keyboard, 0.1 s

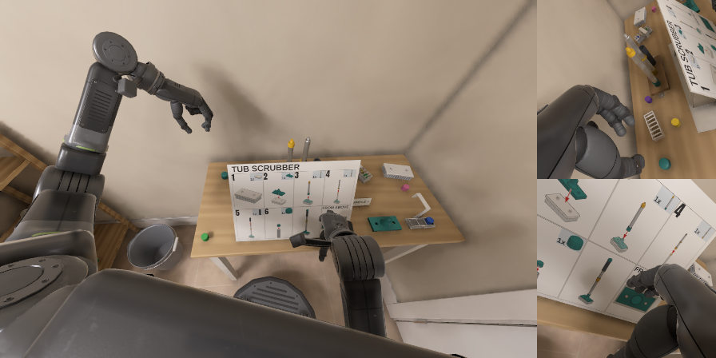R 160 527 187, 0 100 0, 21 0 98, 96, tips 15 -12 123, 21 106 124, 4 106 125, -13 107 122, -28 104 102. L -214 332 450, 0 100 0, -94 0 -34, 33, tips 15 -22 125, 23 -73 126, 6 -66 124, -10 -40 66, -22 -39 59. Base. Head 12 52. Camera 1437, 0 79 61, 100 0 0

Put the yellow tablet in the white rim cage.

L> z29 thumb 0 11 -2 index -3 -10 -2 middle 1 2 -17
